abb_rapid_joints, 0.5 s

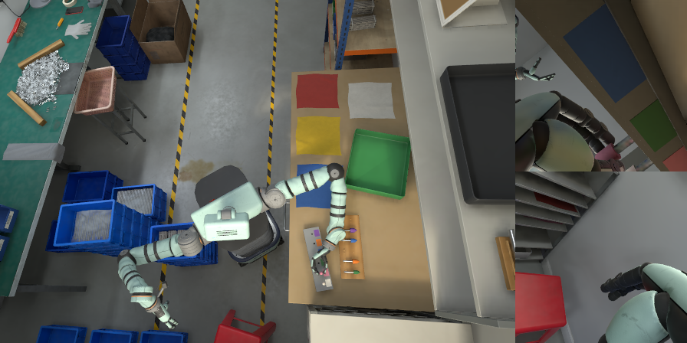R joints 143 136 -82 127 138 -108 58, 378 -424 197, 0 0 -100, 100 0 0, 81, tips 13 -10 103, 18 89 104, 3 90 105. L joints 76 106 -77 122 25 35 -43, 543 242 60, 90 -39 -19, 40 92 -1, 16, tips 12 -24 105, 17 -52 106, 3 -53 105. Torso joints 92. Base. Camera 565 115 1592, -38 7 -92, 47 87 -13
T_ROB_R: MoveAbsJ [142.8,136.2,-82.2,127.3,137.8,-108.4,57.9], vmax, fine, tool0;
T_ROB_R: g_MoveTo 80.6;
T_ROB_R: Set_thumb [12.6,-10.3,103.3];
T_ROB_R: Set_index [17.8,89.0,104.3];
T_ROB_R: Set_middle [3.4,89.6,105.3];
T_ROB_L: MoveAbsJ [76.3,106.0,-77.4,121.9,25.4,35.2,-42.6], vmax, fine, tool0;
T_ROB_L: g_MoveTo 15.7;
T_ROB_L: Set_thumb [11.9,-24.1,104.6];
T_ROB_L: Set_index [17.3,-52.0,105.6];
T_ROB_L: Set_middle [3.2,-52.8,104.9];
Set_torso [91.9];
Set_base [0.0,0.0,0.0];

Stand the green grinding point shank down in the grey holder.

T_ROB_L: g_MoveTo 28.9;
T_ROB_L: Set_thumb [12.4,-18.6,104.6];
T_ROB_L: Set_index [17.3,-60.0,105.6];
T_ROB_L: Set_middle [3.2,-59.8,104.9];
